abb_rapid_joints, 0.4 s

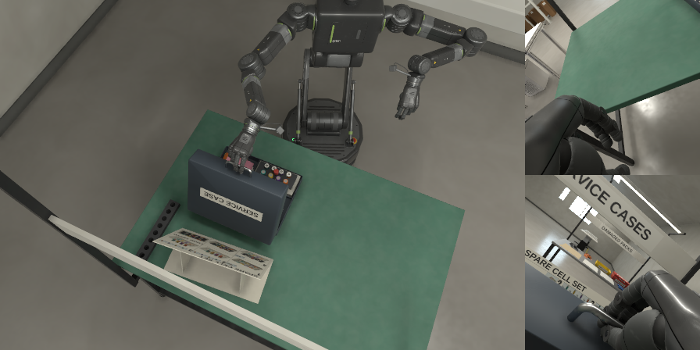R joints 83 38 -58 55 22 -48 46, 764 -440 1157, 55 -24 -80, 74 -31 60, 0, tips 15 43 123, 24 50 125, 5 47 124, -10 43 56, -22 42 51. L joints 70 75 -66 138 59 -71 58, 382 234 1002, 1 -7 -100, -99 14 -2, 27, tips 15 -26 124, 23 -67 125, 6 -68 125, -10 -41 66, -22 -39 59. Torso joints 312. Base. Camera 1484 -318 2564, -44 -2 -90, -3 100 -1
T_ROB_R: MoveAbsJ [83.5,38.4,-57.7,55.0,21.6,-48.0,45.8], vmax, fine, tool0;
T_ROB_R: g_MoveTo 0.0;
T_ROB_R: Set_thumb [15.4,43.4,123.3];
T_ROB_R: Set_index [23.9,50.4,125.0];
T_ROB_R: Set_middle [4.9,46.9,124.1];
T_ROB_R: Set_ring [-10.0,43.0,55.8];
T_ROB_R: Set_little [-21.8,41.7,51.1];
T_ROB_L: MoveAbsJ [69.9,74.6,-65.8,137.9,59.0,-71.3,58.5], vmax, fine, tool0;
T_ROB_L: g_MoveTo 26.5;
T_ROB_L: Set_thumb [14.9,-25.8,124.1];
T_ROB_L: Set_index [23.4,-67.0,125.2];
T_ROB_L: Set_middle [6.3,-67.7,125.0];
T_ROB_L: Set_ring [-9.7,-40.6,65.7];
T_ROB_L: Set_little [-21.6,-39.4,59.2];
Set_torso [312.1];
Set_base [0.0,0.0,0.0];

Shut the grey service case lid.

T_ROB_R: MoveAbsJ [80.8,41.8,-56.9,63.2,19.4,-51.0,49.6], vmax, fine, tool0;
T_ROB_R: g_MoveTo 0.3;
T_ROB_R: Set_thumb [16.4,57.4,117.1];
T_ROB_R: Set_index [21.7,43.2,122.1];
T_ROB_R: Set_middle [5.0,41.7,121.3];
T_ROB_R: Set_ring [-10.2,43.3,55.6];
T_ROB_R: Set_little [-21.4,41.7,51.1];
T_ROB_L: MoveAbsJ [69.9,74.7,-65.8,138.0,59.0,-71.3,58.5], vmax, fine, tool0;
T_ROB_L: Set_thumb [14.9,-25.9,124.1];
T_ROB_L: Set_index [23.4,-66.9,125.3];
T_ROB_L: Set_middle [6.1,-68.3,124.7];
T_ROB_L: Set_ring [-9.7,-40.6,65.8];
T_ROB_L: Set_little [-21.4,-39.4,59.2];
Set_base [0.0,0.2,0.0];
